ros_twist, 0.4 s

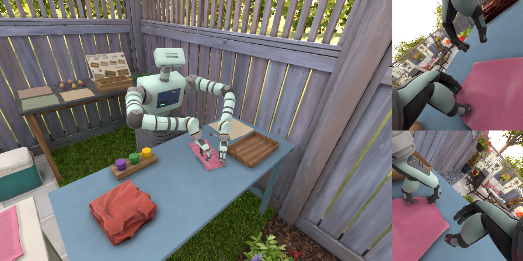R 627 -89 72, 5 7 -100, 100 -2 5, 34, tips 12 16 104, 18 63 105, 3 62 105. L 661 13 19, 11 -18 -98, -76 62 -19, 35, tips 13 -15 105, 18 -62 105, 3 -62 105. Base. Camera 1219 -703 775, -63 57 -53, 65 76 4

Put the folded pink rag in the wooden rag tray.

right_twist: {linear: {x: 0.002, y: 0.001, z: -0.002}, angular: {x: 0.00, y: 0.00, z: 0.00}}
right_gripper: {position: 0.034}
right_thumb: {thumb_x: 0.000, thumb_y: 0.000, thumb_z: 0.000}
right_index: {index_x: 0.000, index_y: 0.000, index_z: 0.000}
right_middle: {middle_x: 0.001, middle_y: 0.003, middle_z: -0.001}
left_twist: {linear: {x: 0.001, y: -0.002, z: 0.003}, angular: {x: 0.00, y: 0.00, z: 0.00}}
left_gripper: {position: 0.034}
left_thumb: {thumb_x: -0.001, thumb_y: 0.004, thumb_z: -0.001}
left_index: {index_x: 0.000, index_y: -0.006, index_z: 0.000}
left_middle: {middle_x: 0.000, middle_y: -0.006, middle_z: 0.000}
cmd_vel: {linear: {x: 0.000, y: 0.000}, angular: {z: 0.000}}
